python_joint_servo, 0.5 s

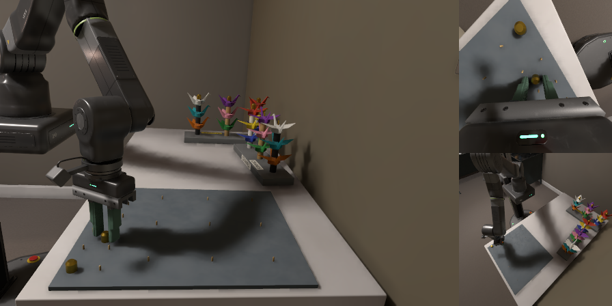R joints 45 66 71 0 43 -107, 424 -459 27, 0 0 -100, -88 48 0, 30. Torso joints 529. Base. Camera 598 -1026 381, 9 95 -31, 99 -7 7
arm.servo_j([0.788, 1.153, 1.241, -0.001, 0.747, -1.862])
arm.gripper.move(0.030)
torso.move(0.529)
base.move(0.000, 0.000, 0.000)

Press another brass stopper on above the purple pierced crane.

arm.servo_j([0.788, 1.159, 1.238, -0.001, 0.745, -1.861])
arm.gripper.move(0.000)
